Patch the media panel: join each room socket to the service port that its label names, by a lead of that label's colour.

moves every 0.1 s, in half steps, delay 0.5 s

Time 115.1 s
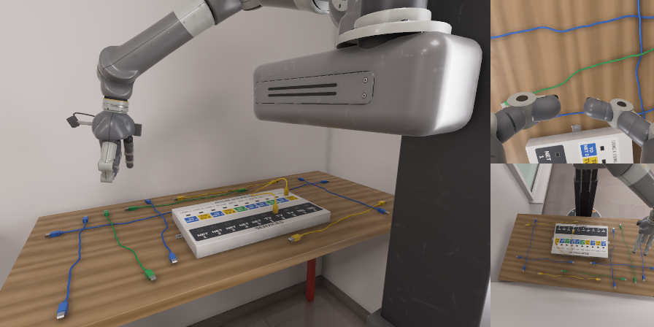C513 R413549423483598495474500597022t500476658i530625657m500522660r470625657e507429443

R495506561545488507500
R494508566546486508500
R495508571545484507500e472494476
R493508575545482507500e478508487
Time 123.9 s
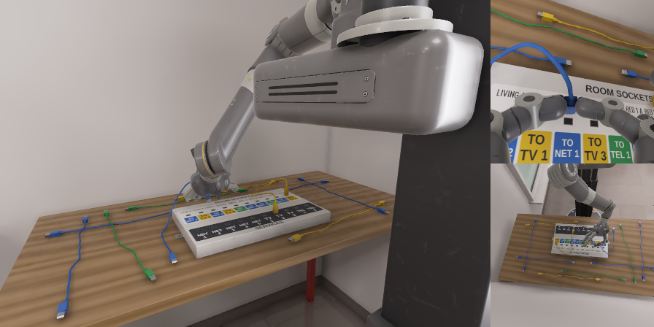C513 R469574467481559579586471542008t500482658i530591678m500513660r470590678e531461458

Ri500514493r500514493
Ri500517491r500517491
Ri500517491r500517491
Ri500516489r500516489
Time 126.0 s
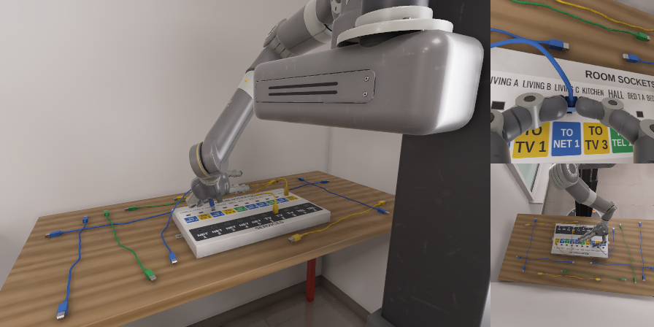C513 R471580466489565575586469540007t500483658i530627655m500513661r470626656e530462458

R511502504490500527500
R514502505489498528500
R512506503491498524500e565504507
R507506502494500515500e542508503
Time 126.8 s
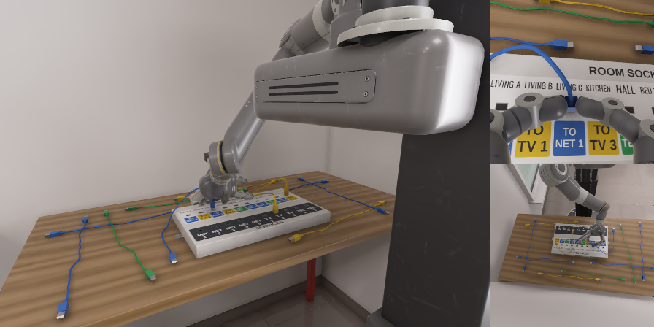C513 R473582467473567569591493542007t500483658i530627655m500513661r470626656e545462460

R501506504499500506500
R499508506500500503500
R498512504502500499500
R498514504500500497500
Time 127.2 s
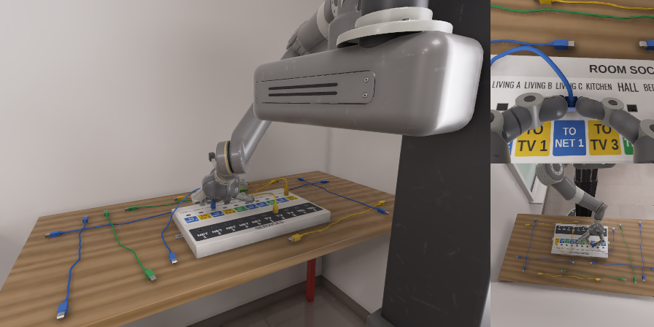C513 R473582467471567568591496542007t500483658i530627655m500513661r470626656e547462460

R498518504
R498518504
R500520503
hold
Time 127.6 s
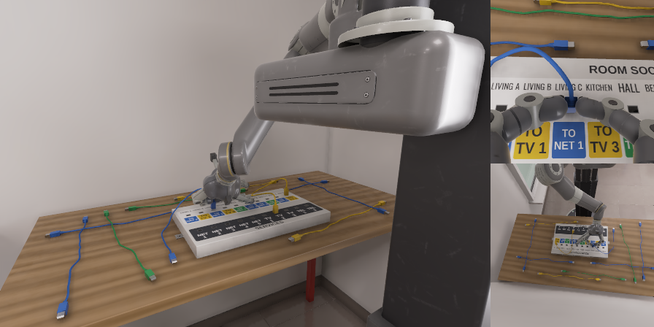C513 R473583468470567568591497542007t500483657i530627655m500513661r470626656e547463460

hold
hold
R500506503t500504498m500493497
R500502500t500501500m500499500
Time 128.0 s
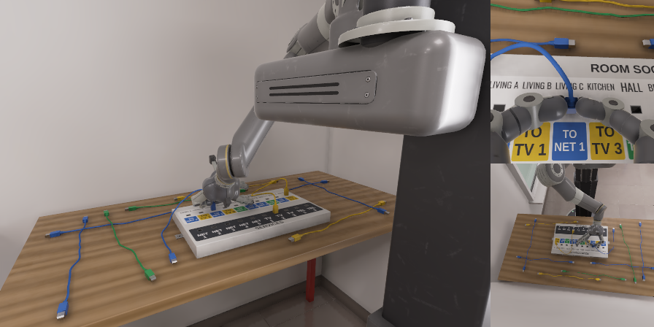C513 R473585468471567568591497542008t500483657i530627655m500514660r470626656e546465460

R499500498t500498500m500501500
R500498497t500497500m500503500
R501484494t500495500m500504500
R499466488t500495500m500507500
R490438473497504500500i500499501r500499501
R479418458495508496500t500498501i500498502m500504500
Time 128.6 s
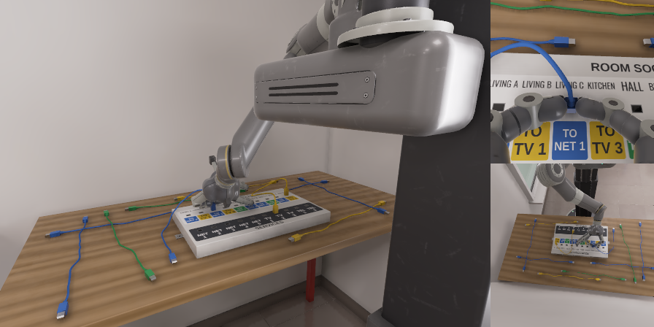C513 R473584468471567568591497542009t500482657i530627655m500514660r470626656e546464460

R466424443490508493500
R454442434486510491500
R449458428480510487500e437470489
R450470425475510486500e436476485
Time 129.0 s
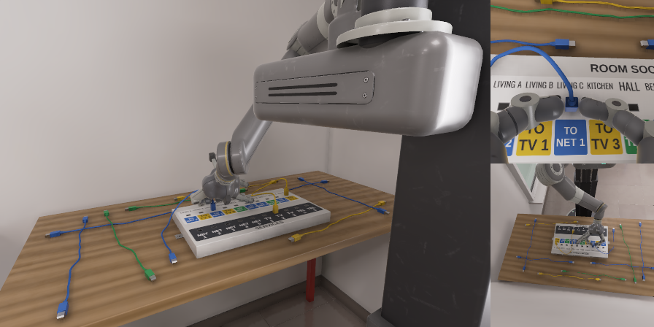C513 R473577464472568568591497541020t500477657i530627655m500520660r470626656e547459460

R452482426470510483500e442478486
R457488425465508479500e450484487
R462496426459504475500e459496488
R468502429455502476500e472510493
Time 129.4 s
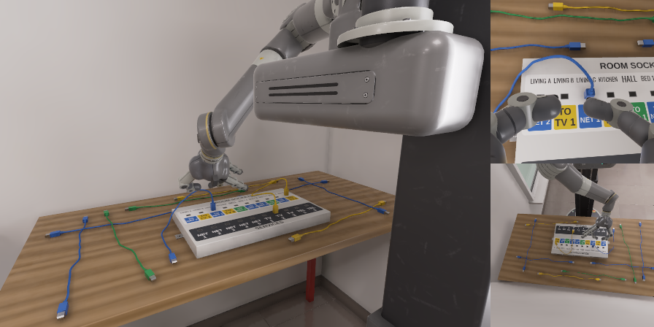C513 R465564453479575563593496536022t500476658i530625657m500522660r470625656e537450458

R473510433451502477500e480526497
R479516438447500475500e490544503
R487524445444498474500e490564503
R492536452441498474500e490578503
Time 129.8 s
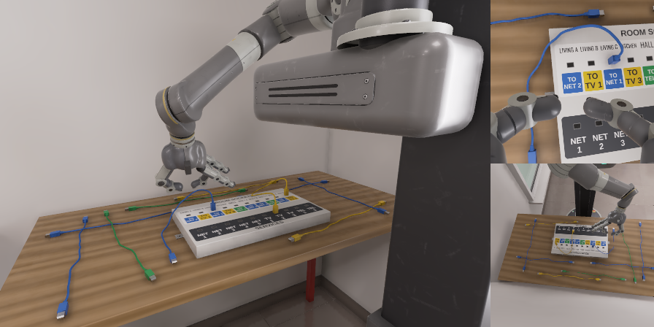C513 R456561436494589545595490531022t500476658i530625657m500522660r470625656e526446455

R497552460439498475500e490594497
R502564466442496478500e487610490
R505572476450496482500e488604484
R506574488460498487500e483592477
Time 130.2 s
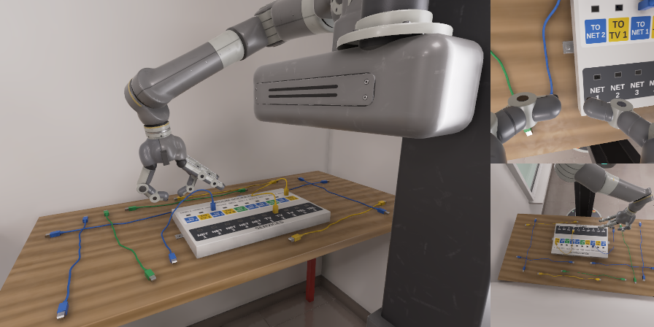C513 R452564421513599510592485535022t500476658i530625657m500522660r470625656e522455455

R504558495475500493500e486568481
R502538499488500497500
R501518502
hold
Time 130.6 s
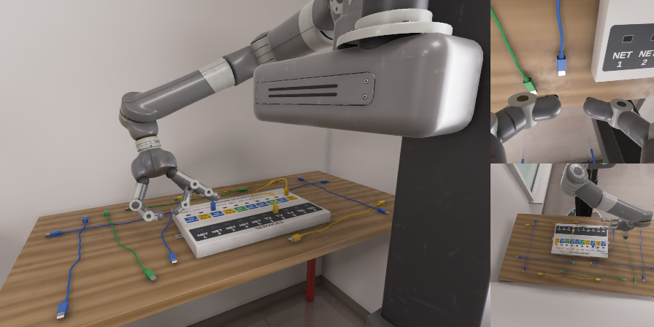C513 R452577412532588465588486545022t500476658i530625657m500522660r470625656e519476453

R500500500
hold
R500496500t500506500m500496500
R500480500501496502500m500495500
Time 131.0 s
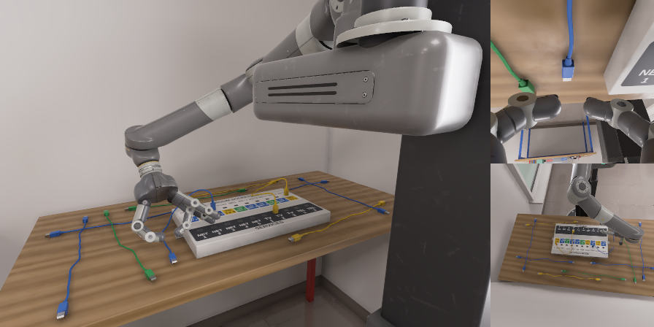C513 R452586411535582454587489547022t500476658i530625657m500522660r470625656e516486450

R500460500504496505500t500506500m500495500
R497432500513506500500t500504500m500495500e507442517
R496412498524520492500t500503500m500495500e499414516
R495420496532534486500t500503500m500495500e486404508
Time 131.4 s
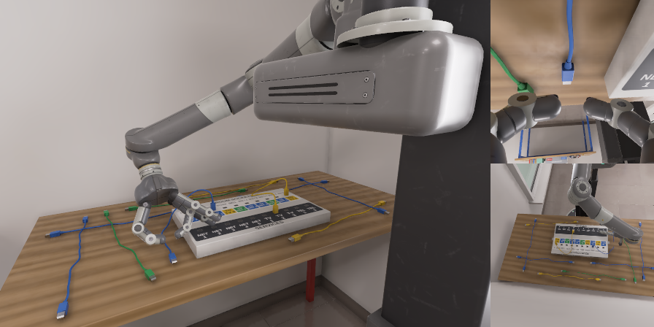C513 R452586411535582455588489547022t500476658i530625657m500522660r470625656e517486450

R495444496536542481500t500504500m500495500
R499466498536548478500t500504500m500495500
R502476499536550478500t500504500m500495500
R506486498537548480500t500505500m500496500e461438477
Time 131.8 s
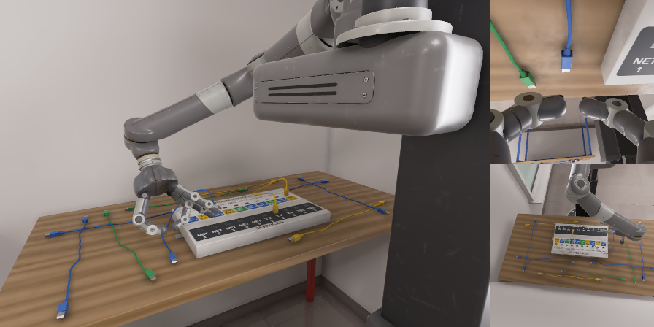C513 R452575411534585460589486544010t500483658i530625657m500516660r470625656e518473453

R506492498540548480500t500500499m500499499e457446472
R509500498541548482500t500505497i500498501m500492496r500498502
R512506499543546483500t500502498i500492507m500496498r500491508
R513512498544544485500
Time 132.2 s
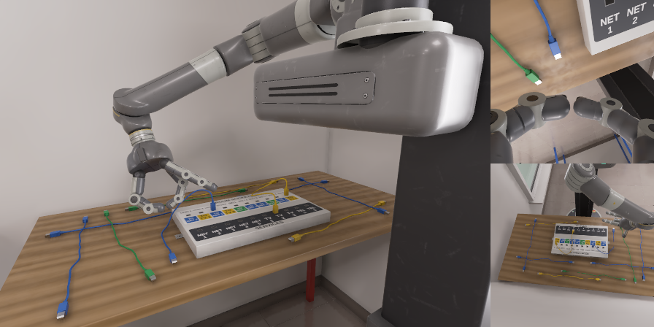C513 R451564410535590473594465506000t500486658i530625657m500510660r470625656e511454451

R515520496543544488500i500492506
R518532497543544488500i500497503e444488454
R520546500543542488500e440508452
R516564501540540490500t500501499i500497502e438532454
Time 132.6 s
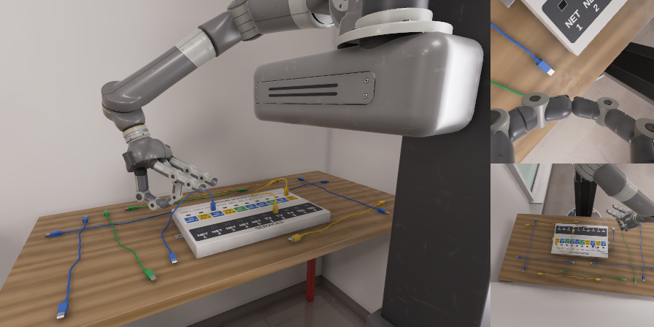C513 R453563411540591487582458460000t500488658i530623658m500507660r470625657e501442444

R512574499534534492500i500497502e445548459
R507560500521524495500
R503538500510512497500i500497502
R500518500m500498499
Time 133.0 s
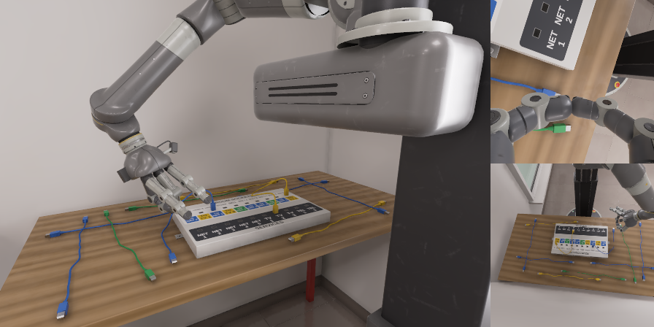C513 R457569410547588502558471424000t500488658i530616664m500508660r470617664e488439433

R500506500501502502500
Rt500501499
hold
R500502500
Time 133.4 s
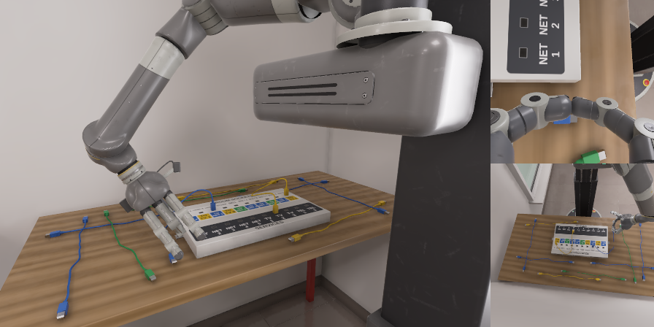C513 R459583411554584509537486408000t500488658i530613666m500508660r470617664e480448427

R500518500
R498534501
R500542503
R500542503
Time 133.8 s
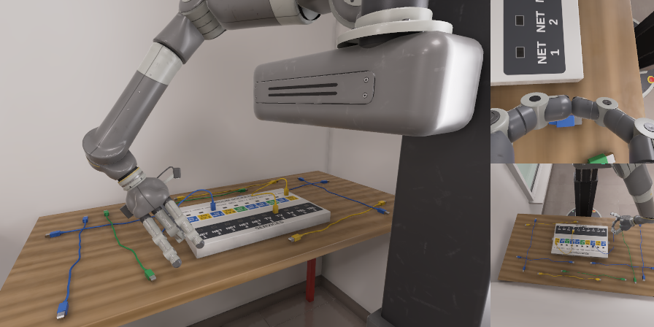C513 R459584411554584509536487407000t500488658i530611668m500508660r470617664e479449427

R500534500
R500524500
R500518500
R499516498
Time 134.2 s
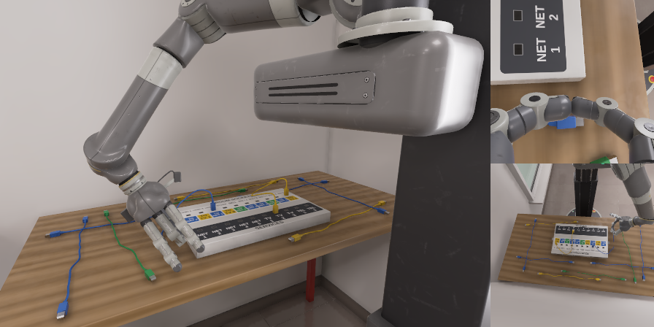C513 R459590411554584509536487407000t500487658i530611668m500508660r470617664e478454426

R488510494e495514496
R479502488t500501499e492512493
R473498487
R473500487
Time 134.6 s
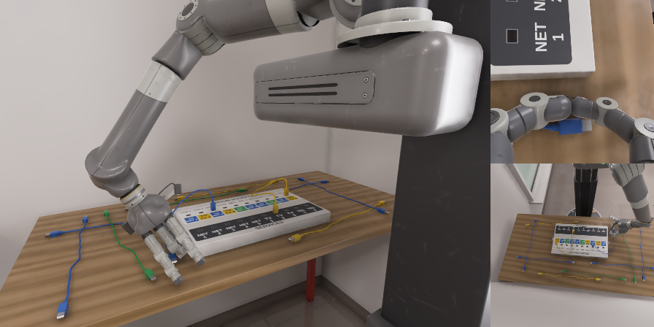C513 R459597411554584509536487407000t500487658i530611668m500508660r470617664e477459425

R473500487
R476500488
R488492494
R500486500
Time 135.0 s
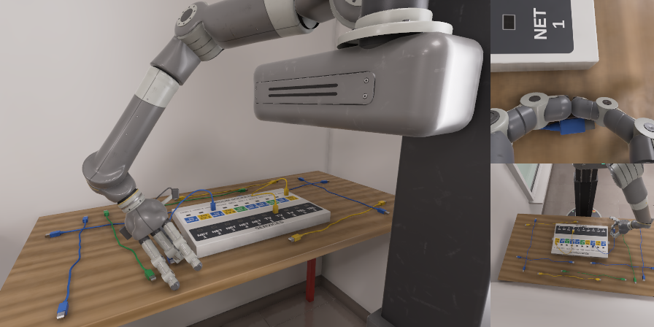C513 R455598409554584509536487408000t500487658i530611668m500508660r470617664e475462423

R502488503
hold
hold
hold
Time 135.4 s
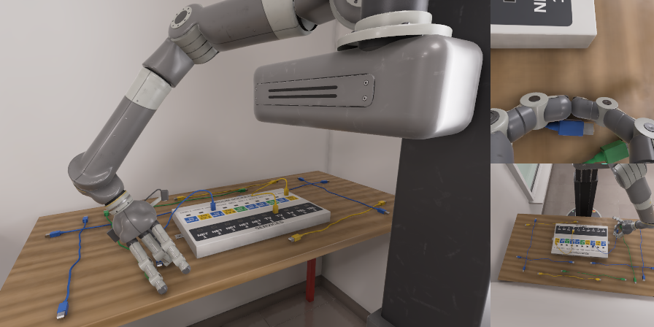C513 R451597407554584509536487408000t500487658i530611668m500508660r470617664e473463420

R500482500500496500500m500499499
R496460498501490502500t500498499i500503498m500503499r500502498
R484438495510474507500t500492500i500509493m500510500r500505495e490438483
R474426492520454510500t500488501i500513490m500514500r500505496e480420460
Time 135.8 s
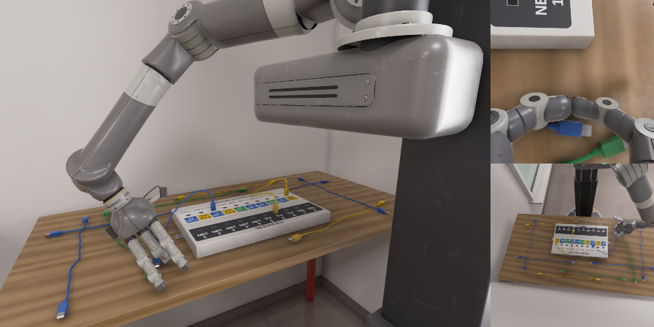C513 R451596407554584509536487408000t500487658i530611668m500508660r470617664e474462421

R467432489524444509500t500490501i500511491m500512501e470428440
R466448491529440509500r500504496e470444433
R464460492529438509500r500505496
R467468492528438507500i500503497r500505496
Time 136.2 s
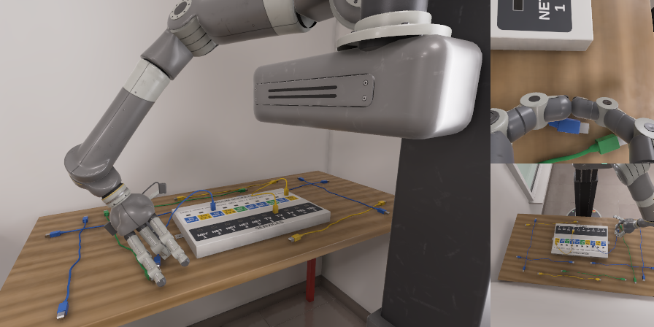C513 R449588407550585517545491411002t500486657i530614666m500510659r470616665e473453420

R470474493528440504500m500499500
R471478494527438503500m500499500e479490441
R475484496527438500500t500501500r500501499e484498455
R477486499527438500500e485502459
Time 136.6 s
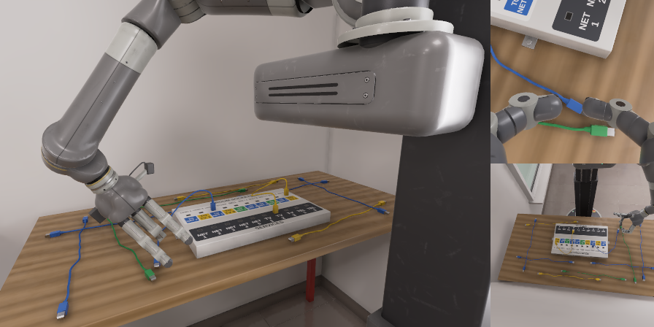C513 R441576406528581552579511440022t500476658i530622660m500522660r470620661e467440406

R479488498526438495500e486504461
R480490497525438494500e490508473
R483494500524438492500
R485494504526438491500
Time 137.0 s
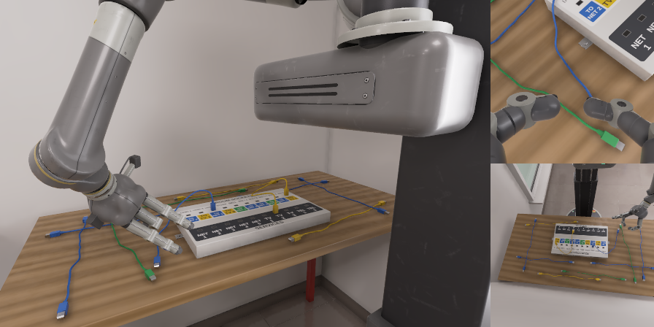C513 R435571405501570571596520479023t500475658i530622659m500521660r470623658e463436394

R488494504524438489500
R490496503522438486500
R492496506521440485500
R496498508521440485500
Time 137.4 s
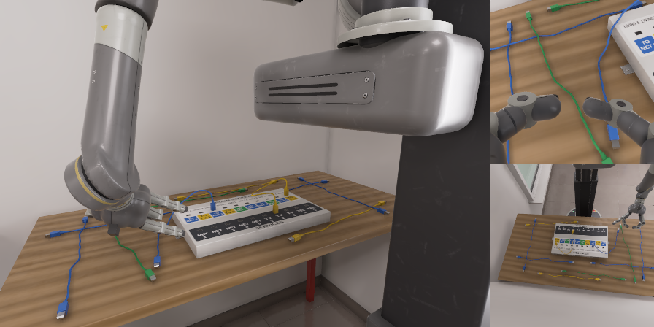C513 R429568405467556576594515529022t500476658i530622659m500521660r470623658e461437388

R498498507518442484500
R499500508515444484500
R502500509514448485500
R503502508511452484500
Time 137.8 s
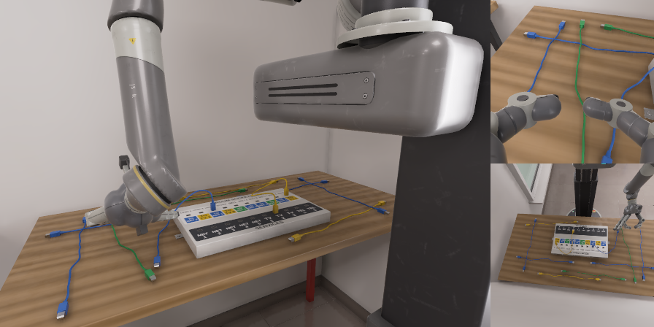C513 R425567405436548560567495574021t500476658i530622659m500521660r470623658e460438387

R506502508511452484500
R509504508509452486500
R513506508508454487500e504486502
R513506508508454487500e502490496
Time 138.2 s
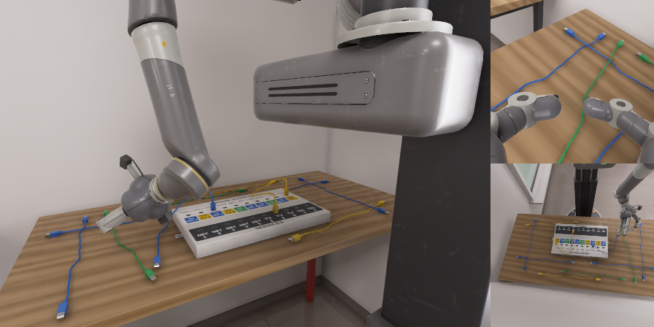C513 R424567406423550539533480592021t500476658i530622659m500521660r470623658e462435391

R512506506508452487500e502494499
R515508506509450488500e499500498
R519510509509446488500e495508494
R519512509508444487500
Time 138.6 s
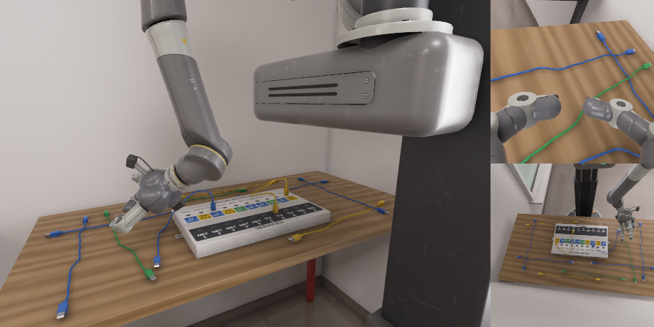C513 R426568407419558511492470595021t500476658i530622659m500521660r470623658e464431392

R519514509508442487500
R520518507509438486500e488528491
R520518507509436486500e484534482
R519520506508436484500e483538477
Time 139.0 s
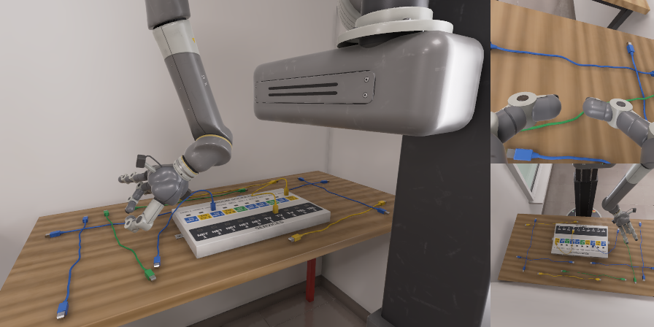C513 R430570408425565485454466582021t500476658i530622659m500521660r470623658e464432392

R518522504507434482500e483546477
R516526505507434482500
R515528504507436482500
R514532502505438484500
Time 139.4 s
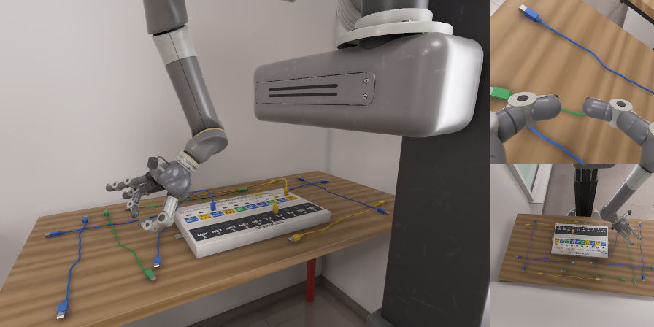C513 R434573409442572462423467555021t500476658i530622659m500521660r470623658e461437390

R510532500504442485500e489560478
R506532501502450486500e491564482
R503532500500468490500
R502530499499482496500
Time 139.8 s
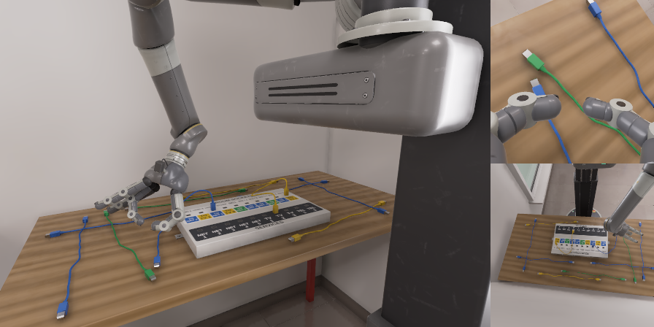C513 R439579410480581445402478503021t500476658i530622659m500521660r470623658e458447386

R503518500
R502506499500498500500
hold
hold
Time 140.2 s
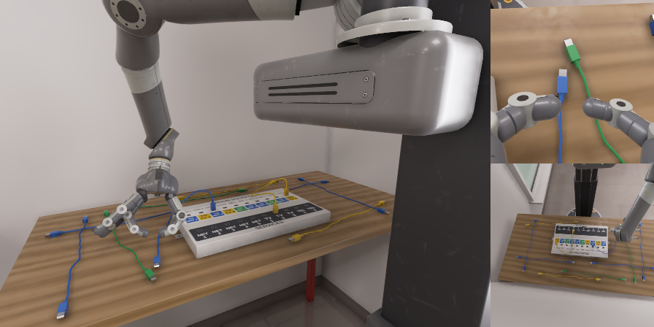C513 R442587410510582444406488467021t500476658i530622659m500521660r470623658e456460383

R504510495500516500500
R507520490500528500500
R507524490500526500500
R502522493500518500500
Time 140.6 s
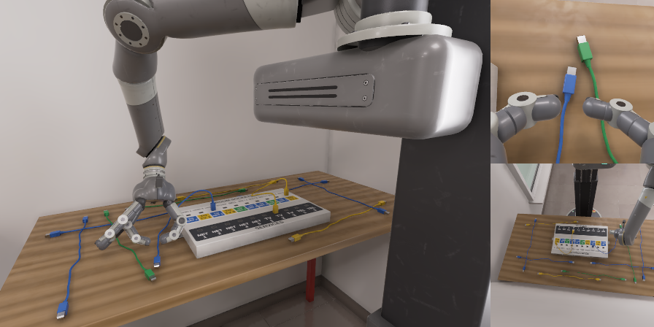C513 R442589410512582444408489463021t500476658i530622659m500521660r470623658e456463383

R502522496500510500500
R502522499
R500520500
R500516500
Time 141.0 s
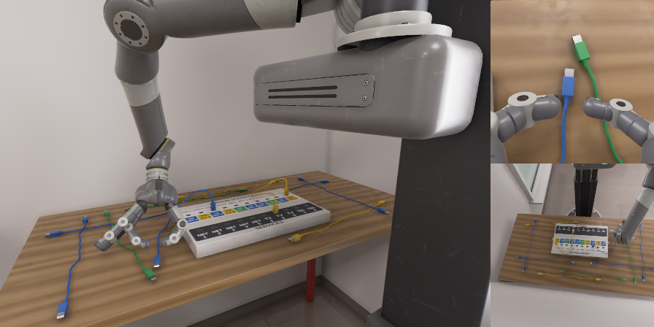C513 R443592409505582443404489476021t500476658i530622659m500521660r470623658e457463384

R500508500
hold
Rt500499501
hold
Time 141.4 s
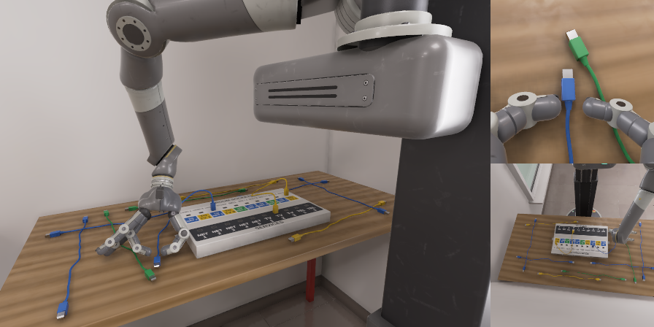C513 R443597408502582442402489482021t500476658i530622659m500521660r470623658e457466385

Rt500502501i500502498m500496500
R500502503t500504501m500495500
R500500503m500495500
Rt500504501m500495500
Rt500503500m500495500
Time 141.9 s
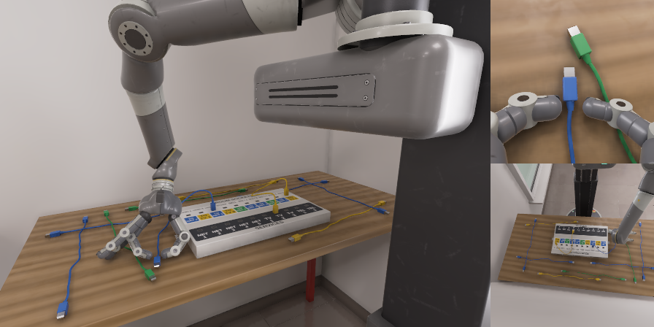C513 R443598408502582442402489482021t500477657i530622659m500521660r470623658e457466385

Rt500503500m500495500
Rt500504500m500495500
Rt500499500m500499499
Rt500506496i500501499m500489493r500499500
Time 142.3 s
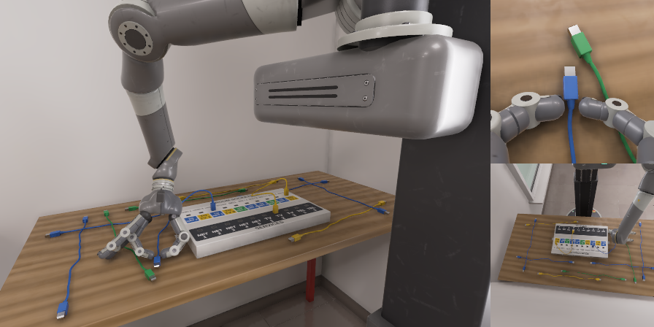C513 R443598408502582443402489482012t500481658i530622660m500516660r470623658e457466385

R500498500t500512492i500498502m500479485r500496503
R498482501t500513492i500493505m500478485r500492507
R498460507t500511494i500491507m500481489r500492506
R493430525i500492506m500483490r500493505e500452500
R489408546501500502500t500509495i500492505m500486493r500494504e504440512
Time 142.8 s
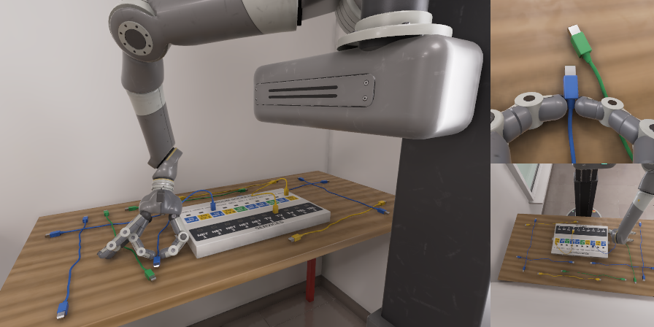C513 R443598408501582442402489482008t500482658i530621660m500513661r470623659e457466386

R481410569502498506500t500510494i500493505m500485492r500494504e511444532
R482426580504498512500t500512492i500494504m500482489r500494503e514458539
R488446571507496527500t500514492i500494503m500480487r500495503e511466529
R495466554513494538500t500515490i500499500m500477485r500496502e509464516
